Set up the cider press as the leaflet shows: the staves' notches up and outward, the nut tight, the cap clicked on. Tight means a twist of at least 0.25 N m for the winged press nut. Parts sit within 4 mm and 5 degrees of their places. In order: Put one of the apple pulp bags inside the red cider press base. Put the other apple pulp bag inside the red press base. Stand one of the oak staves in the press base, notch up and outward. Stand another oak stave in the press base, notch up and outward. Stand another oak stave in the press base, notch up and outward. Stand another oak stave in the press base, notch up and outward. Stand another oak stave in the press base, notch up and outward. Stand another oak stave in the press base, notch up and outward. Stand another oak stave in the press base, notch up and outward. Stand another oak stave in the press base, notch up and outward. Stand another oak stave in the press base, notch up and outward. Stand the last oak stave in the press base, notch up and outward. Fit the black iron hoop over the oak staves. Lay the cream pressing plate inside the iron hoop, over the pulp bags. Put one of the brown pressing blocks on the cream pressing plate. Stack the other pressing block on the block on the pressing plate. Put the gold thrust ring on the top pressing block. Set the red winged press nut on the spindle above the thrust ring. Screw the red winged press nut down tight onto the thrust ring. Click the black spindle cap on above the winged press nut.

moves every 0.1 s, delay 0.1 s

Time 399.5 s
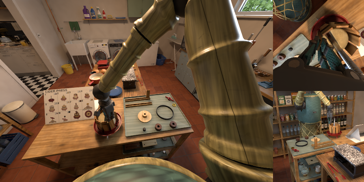C540 R455634339500600500430500571008e535487332 E492540

R500505500
R500505500
R500505500
R499505500
R499505500
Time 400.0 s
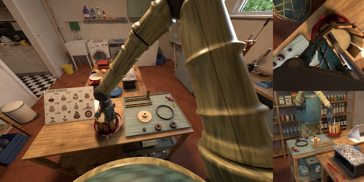C540 R455638339500600500430500571008e532488333 E492540

R500504500
R500504500e501503503
R500503500500500501514
R500502500500500500511
R500500500
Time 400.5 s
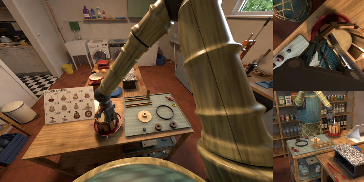C540 R455639339500600500430500571019e531489334 E492540

hold
hold
hold
hold
hold
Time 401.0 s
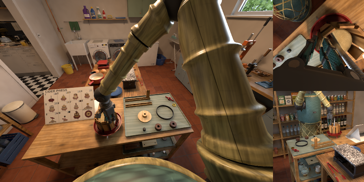C540 R455639339500600500430500571019e532489333 E492540

hold
hold
hold
R500493500
R500485500
R501477501501502499500
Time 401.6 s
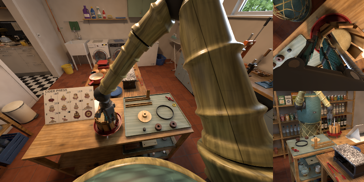C540 R456636339501600500430500571019e534487332 E492540

R505474505502504498500e512486489
R514483517503505497500e514491494
R524495531503506496500
R533502542503508495500
R539503547504509495508e513500501
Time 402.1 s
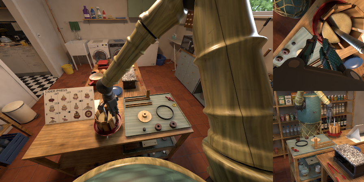C540 R465629352507600504438501578019e540483329 E492540

R541502548505509494500e513501503
R542501550505510494500e510502503
R541502550504510493500e506503504
R540503550504509493500e504506506
R541502550504509493500e504507507
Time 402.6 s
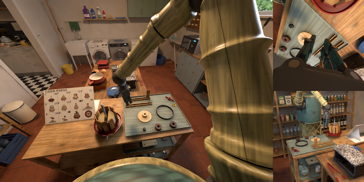C540 R488630379519598509453501588027e547485332 E492540

R542502550504509493500e503508508
R542501550504510492500e501510510
R541502550504510492500e500512512
R540502550504509493500e500515513
R541502550503509493500e499517514
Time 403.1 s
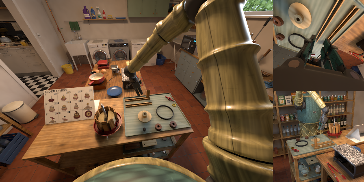C540 R511631406533594510470500595027e550492339 E492540

R541502549502509492500e498519516
R539502548503509492500e498521517
R534503542503508493500
R527504532502506495500
R516508519501503497500
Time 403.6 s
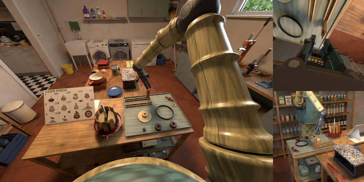C540 R531633430545589506486501599027e550503347 E492540

R506514508501501498500
R500512502
R499505500
R500501500
R500501499
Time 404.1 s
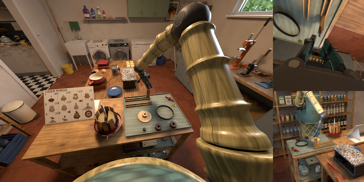C540 R532637432547588506487500599027e548506350 E492540

R499502500
Re503502501
hold
hold
hold
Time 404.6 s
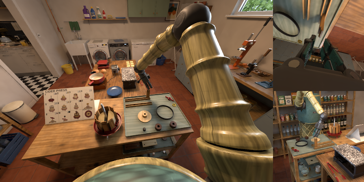C540 R532638432547588506486500599027e549507350 E492540

hold
R500505499
R501511499
R501517500
R501519500
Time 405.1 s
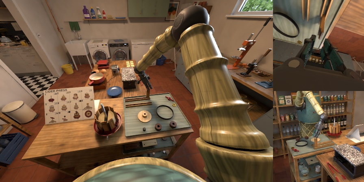C540 R532642432547588506486500599027e548509351 E492540

R501516500
R500511500e502508505
R500506499e503505503
Re501501501
hold
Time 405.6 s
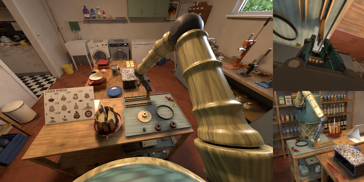C540 R533648432547588506486500599027e547512353 E492540

R499499500500500500473
hold
hold
hold
hold
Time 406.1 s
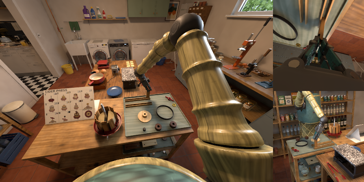C540 R533648432547588506486500599008e547512353 E492540

hold
R500492500
R500484500
R500473500
R499467499500499500500e507481488
R495467494500495500500e508477485
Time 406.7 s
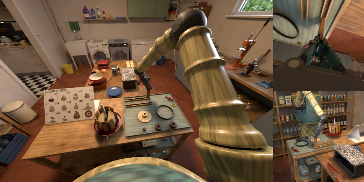C540 R533639432547588507486500599008e549506349 E492540

R490471487500490500500e504475483
R479474476500487500500e498471478
R469476466500485500500e493468474
R464476460500483500500e491467472
R463476458499483500500e492468471
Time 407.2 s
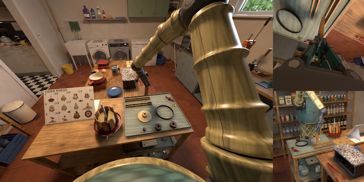C540 R522624420544588518464499593008e547489336 E492540

R463476457499483500500e494471470
R463477457499482500500e495473470
R462476457499482500500e496474471
R462476457499482500500e498476471
R462476457499482500500e499478471
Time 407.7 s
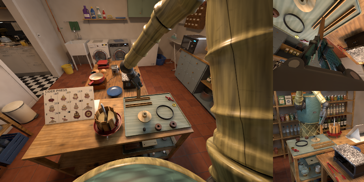C540 R502611396536588531435500576008e544474320 E492540

R462476457499482500500e501480472
R462476457500483501500e502482474
R462477457500482501500e503484475
R462476457499482500500e504486476
R462476457499482500500e504488479
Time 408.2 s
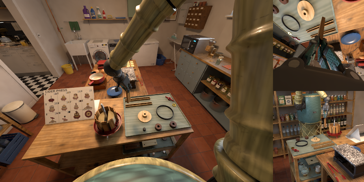C540 R481598373523588542413500549008e544464304 E492540

R462477458499482500500e504489481
R463483459499483500500e502492485
R467503464499485501500e491498493
R474525472499488501500e477503501
R485545485499493500500e464509508
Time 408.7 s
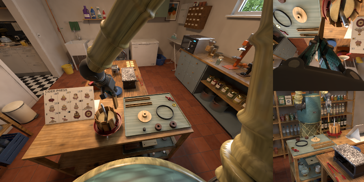C540 R463593351510588546402500520008e539461297 E492540

R494557495e455515513
R498559500e453518514
R500554500e463522521
R501541499500500501500e481523529
R500527500e490517522
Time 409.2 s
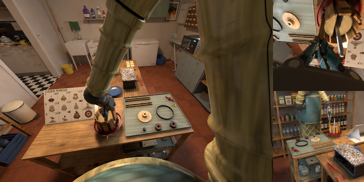C540 R460622348508588546401501516008e519471307 E492540

R500514500
R500506499
R499502499
R500502500
hold
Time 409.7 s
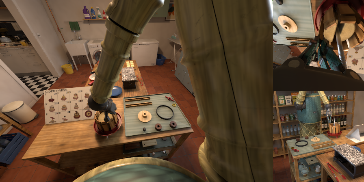C540 R460627348507588546401500516008e516473310 E492540

R500501500
hold
hold
hold
hold
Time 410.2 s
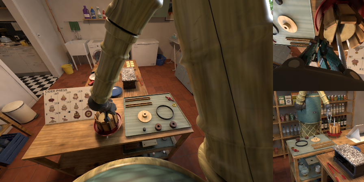C540 R460628348507588546401500516008e516473309 E492540

R500501501
R500503502
R500504502
R500504501
R500505500
R500505500
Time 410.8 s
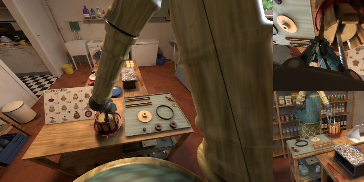C540 R460630349507588546401500516008e514475310 E492540

R500505500
R500505500
R500505500
R500505500e498504505
R500506499e502506510
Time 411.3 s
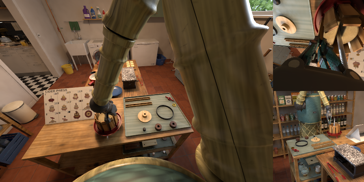C540 R460633349507588546401500516008e512476312 E492540

R500506500e505508513
R500505500e507508514
R500504500e508508514
R500505500e503506509
R500504500500500500515e500504504
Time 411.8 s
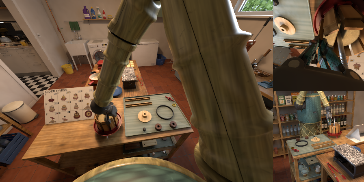C540 R460636349507588546401500516008e515480318 E492540

R500502499500500500511
hold
hold
hold
hold
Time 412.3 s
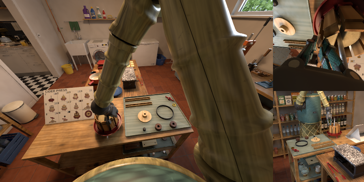C540 R460637349507588546401500516019e515481318 E492540

R499493500
R500485500
R503477500499500500500
R507476501498499500500
R520488506496499500500e535493506
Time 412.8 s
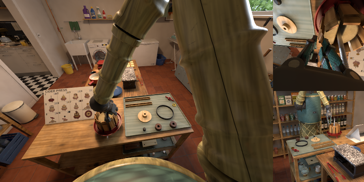C540 R462628350507589545401500515019e522475316 E492540

R535503511495499501500e538500515
R549512515495498501500e545503517
R558515516494497501513e551506518
R561516516494498501500e556508517
R561515517494498500500e557509514
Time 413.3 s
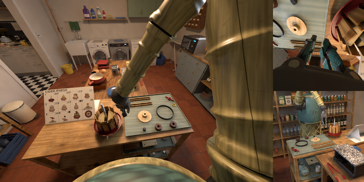C540 R488634357503593536401499511032e549478325 E492540

R562516517494498500500e557511511
R561516517494498500500e556511507
R561516516494498500500e555513504
R562515517494498500500e555514502
R561515517494498499500e554515500
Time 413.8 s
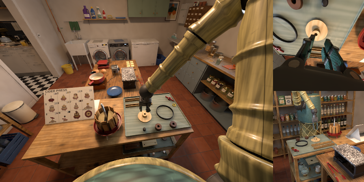C540 R522643366501597524400499507032e581485328 E492540

R561515517494498499500e554518498
R561515518494498499500e556521495
R561515518494498500500e557524493
R562515517494498500500e557528491
R562515517494498499500e555530489
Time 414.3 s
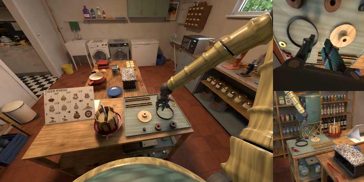C540 R556651376499599512400499502032e614498325 E492540

R562516517494498499500e551532488
R559515517494498499500e545532487
R553513515494498499500e535528489
R542512512496498499500e525522493
R525514508498499499500e511515501
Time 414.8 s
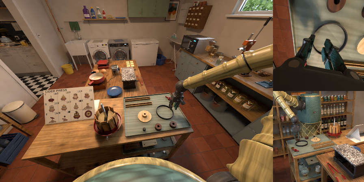C540 R586660384499600501400499498032e637514318 E492540

R510516503e500510508
R502511501e497505507
R499504500e497501504
R499501499500500499500e498500502
R499501500
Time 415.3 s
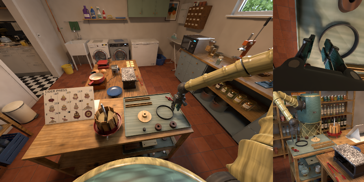C540 R590665385500600500400500498032e638518321 E492540

R499501501
R499501500
hold
hold
hold
R497506500
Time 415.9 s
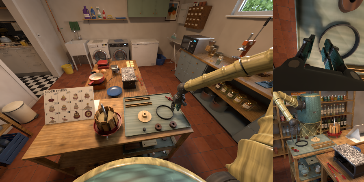C540 R589665385500600500400500498032e638518321 E492540

R496512500
R495517500
R496520499501500500500e495510512
R498518500
R500513500
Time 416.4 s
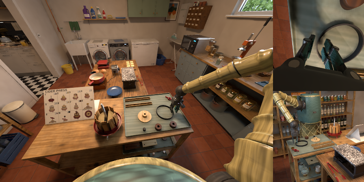C540 R588674385500600500400500498032e634522327 E492540

R499506500
R499501499
hold
R500499500500500500468
R500500500
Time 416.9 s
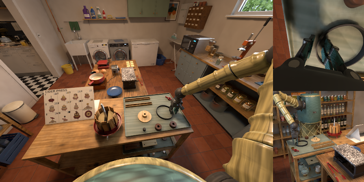C540 R588676385500600500400500498032e634523328 E492540

hold
hold
hold
hold
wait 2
R499492500
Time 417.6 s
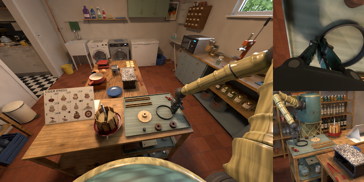C540 R588677385500600500400500498007e634523328 E492540

R499482500
R499469500e509486482
R499458499e514483474
R498445499e514478469
R494438498e511474467
